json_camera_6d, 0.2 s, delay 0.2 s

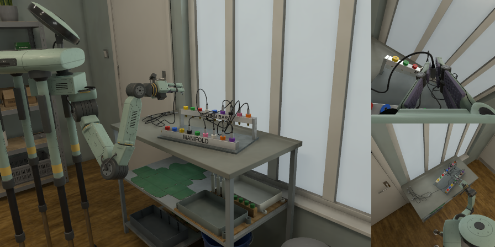R -34 -172 1495, 76 -11 64, 56 -39 -73, 11. Base. Camera 1313, -4 -96 -27
{"arm": {"position": [-0.034, -0.172, 1.495], "rotation": [-0.329, -0.913, 0.242, 0.557, -0.395, -0.731], "gripper": 0.011}, "base": [0.000, 0.000, 0.000]}

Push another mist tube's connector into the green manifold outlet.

{"arm": {"position": [0.010, -0.070, 1.464], "rotation": [-0.124, -0.979, -0.162, 0.651, 0.043, -0.758], "gripper": 0.000}, "base": [0.000, 0.000, 0.000]}
